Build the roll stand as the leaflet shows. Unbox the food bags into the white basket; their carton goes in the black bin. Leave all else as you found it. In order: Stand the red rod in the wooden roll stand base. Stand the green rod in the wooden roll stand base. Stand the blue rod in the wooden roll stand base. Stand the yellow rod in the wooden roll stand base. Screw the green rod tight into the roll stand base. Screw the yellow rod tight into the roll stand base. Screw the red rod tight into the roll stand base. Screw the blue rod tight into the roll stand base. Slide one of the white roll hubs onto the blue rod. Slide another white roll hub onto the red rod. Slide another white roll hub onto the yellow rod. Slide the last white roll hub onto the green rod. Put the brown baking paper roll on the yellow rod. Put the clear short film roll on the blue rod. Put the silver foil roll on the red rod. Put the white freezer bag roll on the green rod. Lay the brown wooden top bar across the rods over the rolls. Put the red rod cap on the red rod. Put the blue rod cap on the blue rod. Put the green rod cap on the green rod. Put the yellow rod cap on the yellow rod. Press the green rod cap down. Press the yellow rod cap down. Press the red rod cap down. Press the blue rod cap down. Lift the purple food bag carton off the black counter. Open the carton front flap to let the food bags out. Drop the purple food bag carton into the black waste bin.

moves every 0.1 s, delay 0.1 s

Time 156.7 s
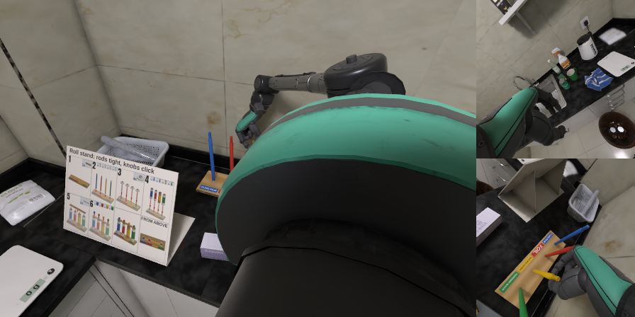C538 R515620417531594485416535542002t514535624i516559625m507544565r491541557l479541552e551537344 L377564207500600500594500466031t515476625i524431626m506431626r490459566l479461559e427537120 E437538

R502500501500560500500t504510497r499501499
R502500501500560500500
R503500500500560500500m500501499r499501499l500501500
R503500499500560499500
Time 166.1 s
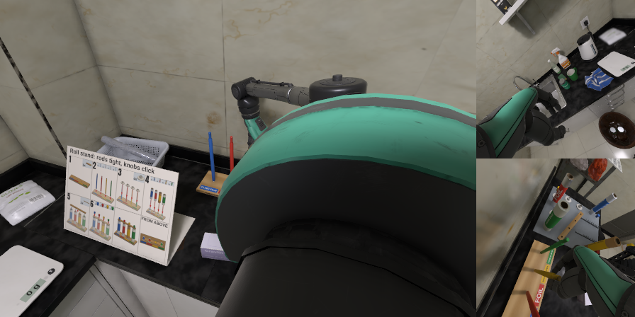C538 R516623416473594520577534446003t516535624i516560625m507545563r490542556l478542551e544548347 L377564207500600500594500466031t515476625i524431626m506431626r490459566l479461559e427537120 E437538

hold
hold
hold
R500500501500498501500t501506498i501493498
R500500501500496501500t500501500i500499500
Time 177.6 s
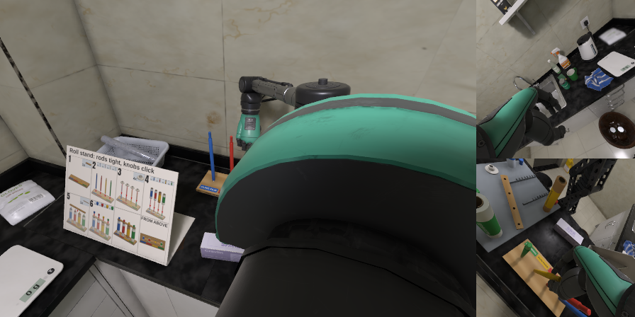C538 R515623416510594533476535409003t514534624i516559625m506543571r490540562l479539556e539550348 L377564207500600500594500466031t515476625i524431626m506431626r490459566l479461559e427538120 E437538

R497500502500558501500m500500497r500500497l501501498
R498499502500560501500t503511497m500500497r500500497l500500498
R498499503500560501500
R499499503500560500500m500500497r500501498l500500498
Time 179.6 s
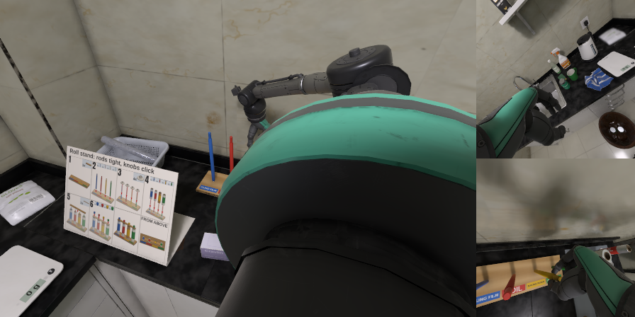C538 R516623417467594492590534527003t515534624i516560626m506545562r490543556l478542551e549540345 L377564207500600500594500466031t515476625i524431626m506431626r490459566l479461559e427537120 E437538

R498500497499560500500
R498499497500558500500
R498499497500540500500
R499500499500518500500
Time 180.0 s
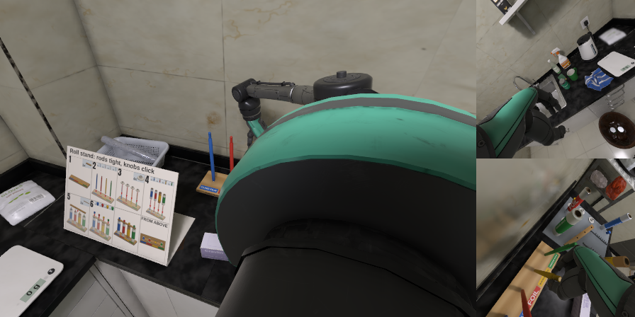C538 R516623416472594518581534453003t515534624i516560626m506545562r490543556l478542551e545548347 L377564207500600500594500466031t515476625i524431626m506431626r490459566l479461559e427537120 E437538

hold
hold
R499499501500498501500t502509498i501490497
R500499501500495501500t501504499i501496499
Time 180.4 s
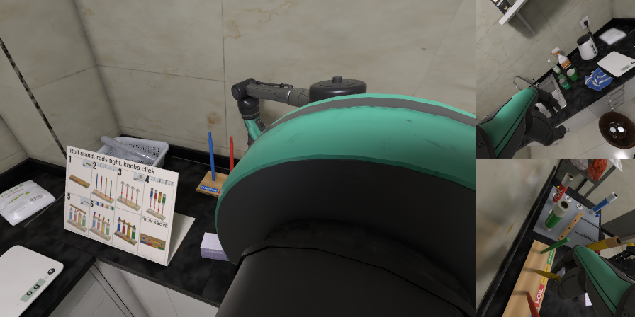C538 R516623416473594520577534446003t516534624i516560626m506545562r490543556l478542551e544549347 L377564207500600500594500466031t515476625i524431626m506431626r490459566l479461559e427537120 E437538

R500499501500489500500t500499500i500501500
R500500502500480500500
R501500503500464500500t500498500i500501500
R501500504500449500500t500497500i500501500
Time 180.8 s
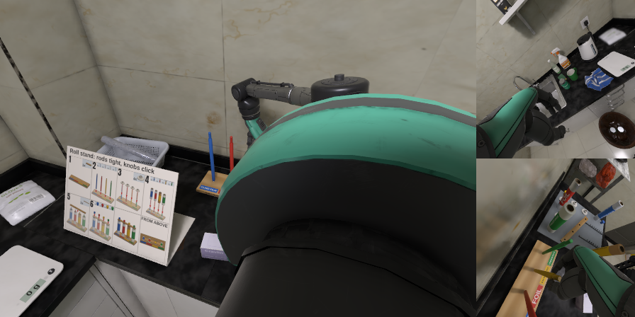C538 R516623417468594511589534471006t516533624i515563626m506545562r490543556l478542551e546546346 L377564207500600500594500466031t515476625i524431626m506431626r490459566l479461559e427537120 E437538

R500500503500441499500t500497500i500502499
R499500503500440499500
R499500503499440499500
R498499503499440500500i500501500m500500502r500499501l500499501
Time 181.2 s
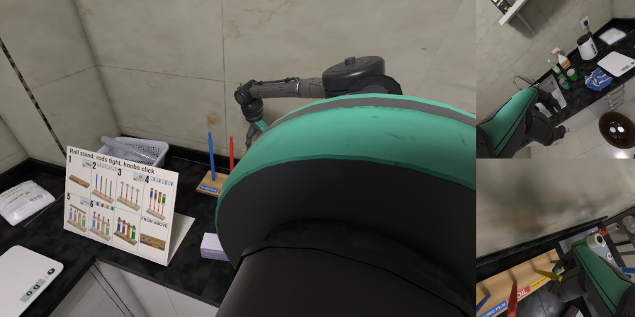C538 R516623417471594483581533548010t516530624i515565625m506545562r490543556l478542551e551537345 L377564207500600500594500466031t515476625i524431626m506431626r490459566l479461559e427537120 E437538

R498499502500440500500t500499500r500497503
R497499502500440500500m500500505r500498506l501498505
R497500501500439500500t499499500m500497506l501499503
R496500500500439500500m500499507r500500503l501498503
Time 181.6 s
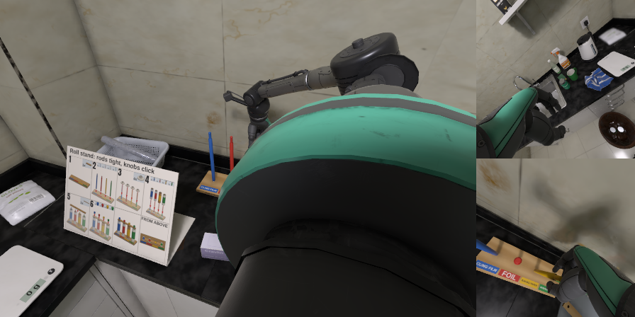C538 R515623417494594466517534592011t516529624i516566625m506543567r490540561l478540555e552532344 L377564207500600500594500466031t515476625i524431626m506431626r490459566l479461559e427537120 E437538

R497499500501441500500m500500505r500500502l500499504
R497499499500442500500m500501504r500500502
R498500498500442500500r500500502l500501503
R497500498500442500500m500500502r500500502
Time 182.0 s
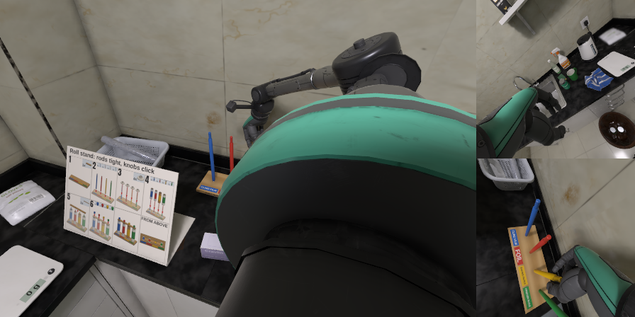C538 R515623417519594471452535581011t515529624i516566625m506543573r490540564l478539558e552534344 L377564207500600500594500466031t515476625i524431626m506431626r490459566l479461559e427537120 E437538

R498500498500441500500r500500502l501500501
R498500497500439500500
R499500496500439500500
R500499496500439500500
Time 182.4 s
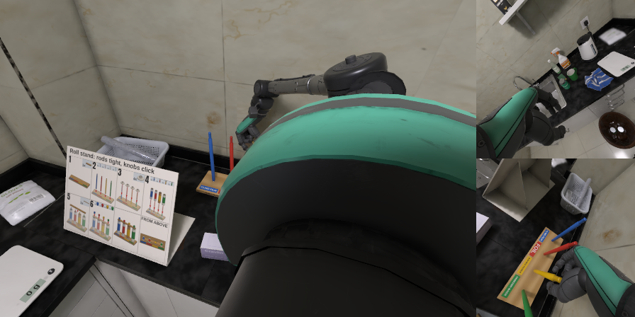C538 R515623417534594494408535518011t515529624i516566625m506543574r490540566l479539560e548542346 L377564207500600500594500466031t515476625i524431626m506431626r490459566l479461559e427537120 E437538

R501499496500439500500
R502500497500441500500
R501500498500458500500
hold
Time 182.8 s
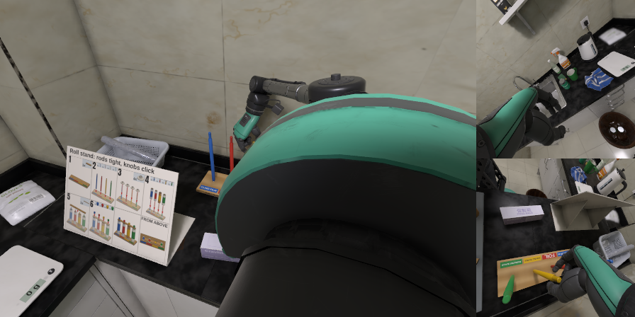C538 R515623416526594522427534441011t515529624i516566625m506543574r490540566l479539560e542550347 L377564207500600500594500466031t515476625i524431626m506431626r490459566l479461559e427537120 E437538

R501499499500496499500
hold
hold
R501500501t500501500
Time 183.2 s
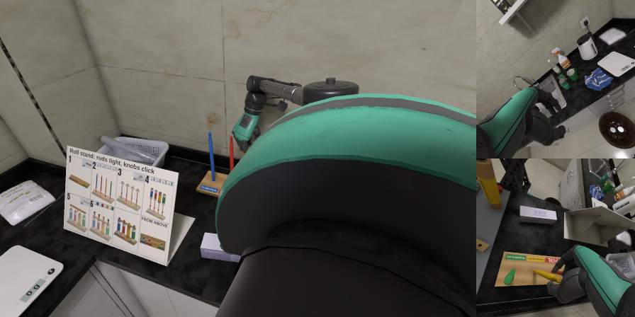C538 R515623416526594523430535438011t515529624i516566625m506543574r490540566l479539560e541550347 L377564207500600500594500466031t515476625i524431626m506431626r490459566l479461559e427537120 E437538

R501500501500501500500t500504500i500496500
hold
R500500500500502500500t500504500i500496500
R500500500500504500500t500503500i500496500
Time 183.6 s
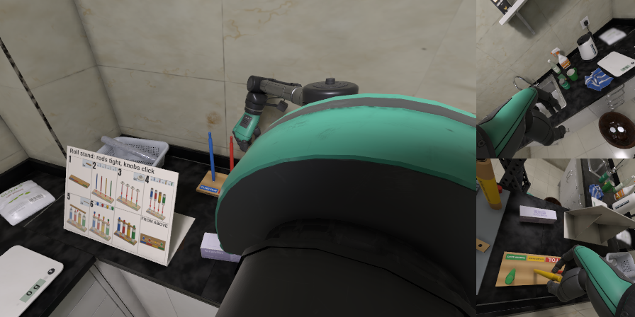C538 R515623416527594522429535439005t515532624i516562625m506543574r490540566l479539560e541550347 L377564207500600500594500466031t515476625i524431626m506431626r490459566l479461559e427537120 E437538

R500500500501508500500t500499500i500495500
R499500501501518500500t500502499i500498499
R499500502500530500500t501507498i501495498m500500498r500500498l500500498
R500500503500543501500t501512497i501491497m500500497r500500497
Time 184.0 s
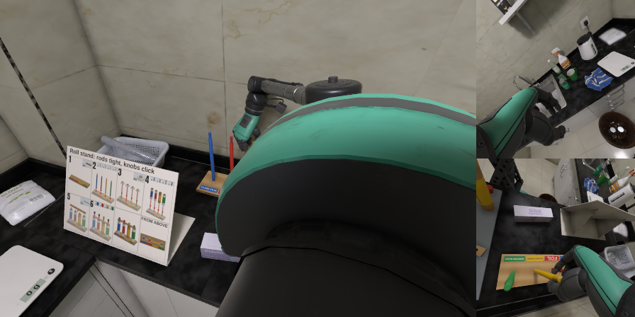C538 R515623417531593518419535453005t515532624i516560625m506543574r490540566l479539560e544548347 L377564207500600500594500466031t515476625i524431626m506431626r490459566l479461559e427537120 E437538

R500500504500552501500t502511497m500500497r500500497l501500497
R501500503500556500500t502511497i502491497m500500497r500500497
R501500503500557500500i502490497m500500497r500500497l501501497
R502500503500557500500m500500497r500500497
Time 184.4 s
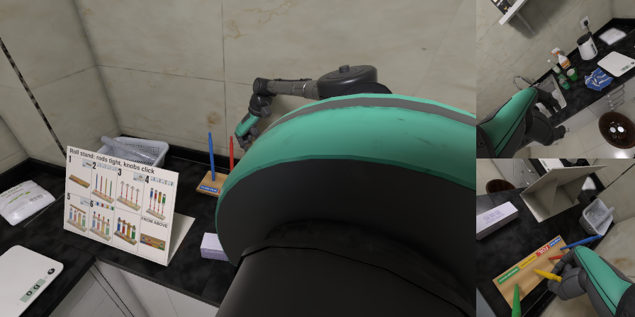C538 R516623417535594494408535519003t514534624i516560625m507544570r490540562l479539556e550540345 L377564207500600500594500466031t515476625i524431626m506431626r490459566l479461559e427537120 E437538

R502500503500557501500m500500497r500500497l500500498
R503500502500557500500m500500497r500501497l500500498e509486496
R503500502500557500500
R503500501500558500500m500500497r500501498l500501498
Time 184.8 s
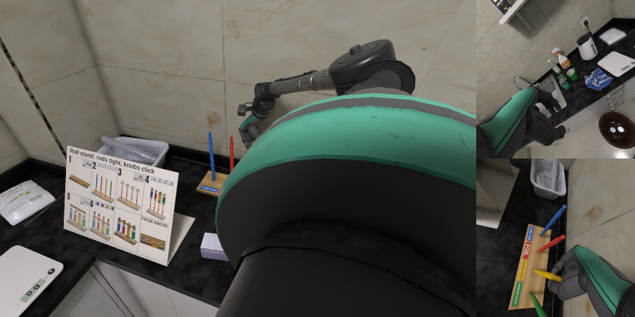C538 R516623418516594470458534584003t514534624i516560625m507544566r490541558l479540553e553534344 L377564207500600500594500466031t515476625i524431626m506431626r490459566l479461559e427538120 E437538

R504500500500558500500
R503500500500558500500
R503500499500557500500t503510497m500501498r499501499l500501499
R503500499500557500500
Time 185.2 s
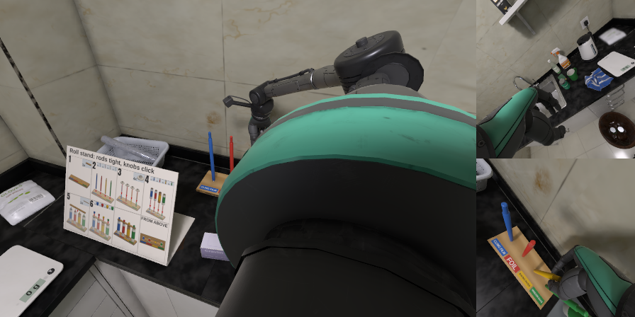C538 R516623418492594467523534591003t514534624i516560625m507544564r490541557l478541552e553532344 L377564207500600500594500466031t515476625i524431626m506431626r490459566l479461559e427538120 E437538

R503500498500557500500
R502500498500558500500
R501500497500558500500
R501500497500557500500
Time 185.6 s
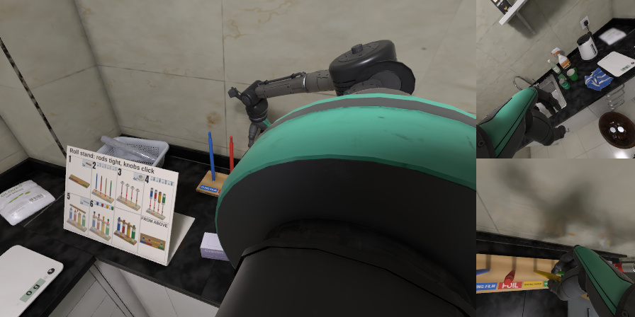C538 R516623417469594487586533538003t515534624i516559625m507545562r490542556l478541551e551538345 L377564207500600500594500466031t515476625i524431626m506431626r490459566l479461559e427538120 E437538

R500500497500557501500
R499500497500557501500
R499500497500554501500
R499500498499535501500
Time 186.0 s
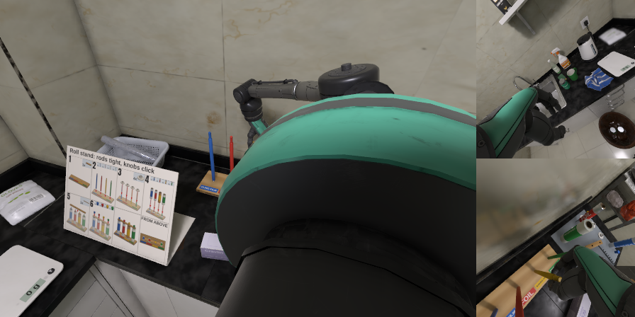C538 R516623417468594511590534473003t513534624i517559625m507545562r490542556l478541551e546546346 L377564207500600500594500466031t515476625i524431626m506431626r490459566l479461559e427538120 E437538

R499500499499514500500t507511497r500501500
hold
hold
R500500500500498501500t506508498i500494498
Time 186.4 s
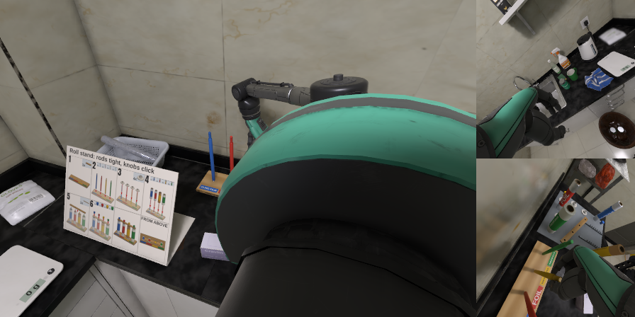C538 R516623416471594517583533454003t512534624i517559625m507545562r490542556l478541551e545548346 L377564207500600500594500466031t515476625i524431626m506431626r490459566l479461559e427538120 E437538

R500500500500496501500t502503499i500498499
R500499501500490500500t500499500i500501500
R500499501500481500500t500499500i500501500
R500500502500467500500t500498500i500502500
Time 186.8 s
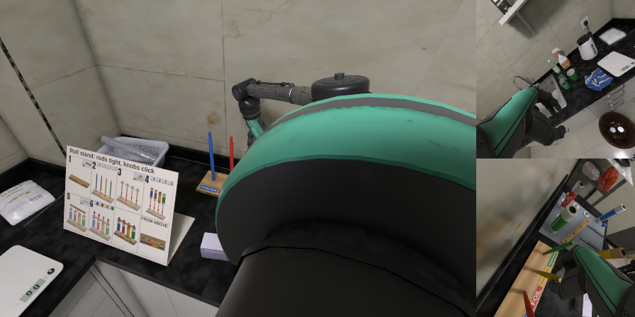C538 R516623417469594513588534467006t512532624i517561625m507545562r490543556l478541551e546546346 L377564207500600500594500466031t515476625i524431626m506431626r490459566l479461559e427537120 E437538

R500500502500455500500t500498500i500502500
R500500503500448500500t500497500i500502500
R499499503500447500500t500498500
R499499503500447500500i500501500m500500502r500499501l500499501
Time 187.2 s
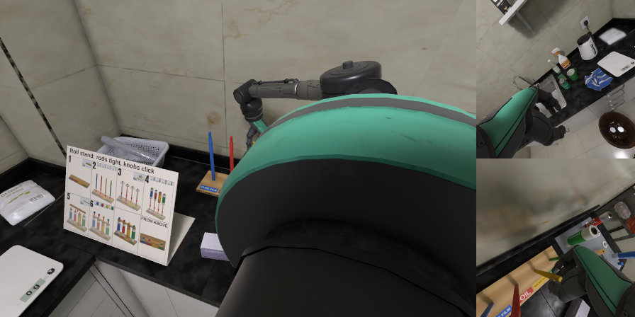C538 R516623417467594493592533522009t512530624i517563625m507545562r490543556l478541551e550539345 L377564207500600500594500466031t515476625i524431626m506431626r490459566l479461559e427538120 E437538

R498499502500446500500t502499500i499501500m500499506r500500503l501498503
R498499502500446499500i499501500m500498507r500499504l501498505
R498499502500450499500i499501500m500499507r500499507l500500504
R499499501500468500500t501500500l500500502
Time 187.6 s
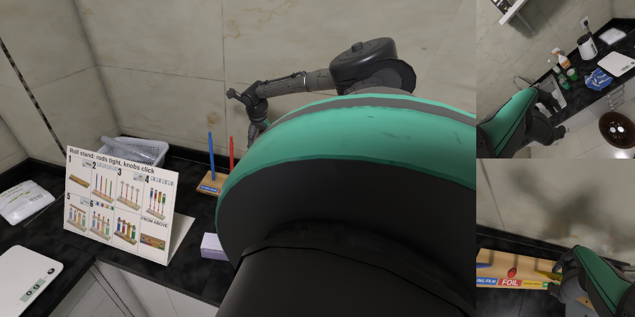C538 R516623417482594472551533579010t514529624i516565625m507543569r490541560l479539555e552532344 L377564207500600500594500466031t515476625i524431626m506431626r490459566l479461559e427538120 E437538

Rm499501503r500499504l500500502
R500500500500498500500m500500502r500500502
R500500500m500500502r500500502l501500502
hold
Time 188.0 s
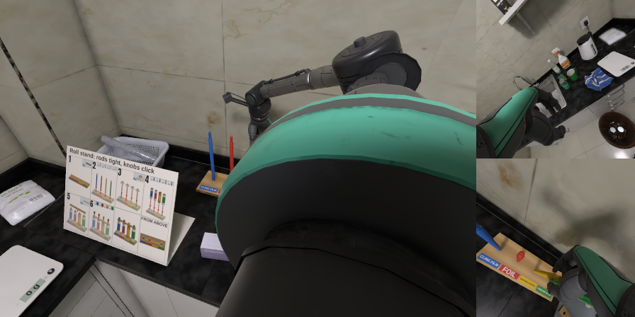C538 R516623417488594469535533588010t514529624i515565625m507543573r490541566l479539558e553532344 L377564207500600500594500466031t515476625i524431626m506431626r490459566l479461559e427537120 E437538

Rt501501501i500497500l501500502
Rt501504501i500495500
R501500501i500495500
Rt500506500i500494500
Rt500506500i500500499
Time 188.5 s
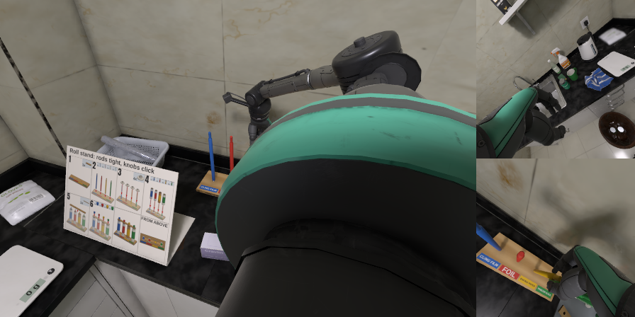C538 R516623418488594469535533587005t515532625i515561626m507543574r490541566l479539560e553532344 L377564207500600500594500466031t515476625i524431626m506431626r490459566l479461559e427537120 E437538

Rt500507498i501494498r500500499
R500500499500501500500t502517494i503483494m500500498r500500497l500500498
Rt503525489i505474489m500500497
Rt503527488i505472487m500500497r500500497l501500497
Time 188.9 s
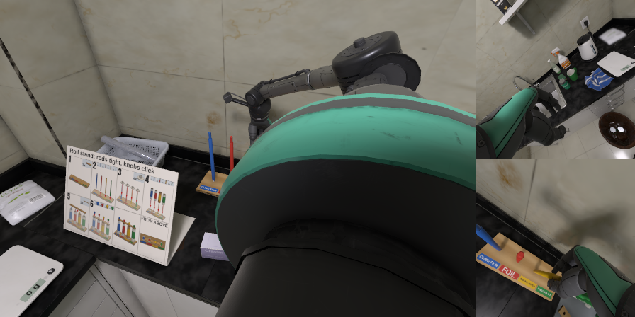C538 R516623417488594469536533587001t515535624i516559625m507543572r490541564l479539558e553532344 L377564207500600500594500466031t515476625i524431626m506431626r490459566l479461559e427537120 E437538

Rm500500497r500500497
R501499500500502500500m500500497r500500497l501500498
R501499500500511500500m500500497r500500497l500500498
R501499500499521500500m500500497r500500497l500500498
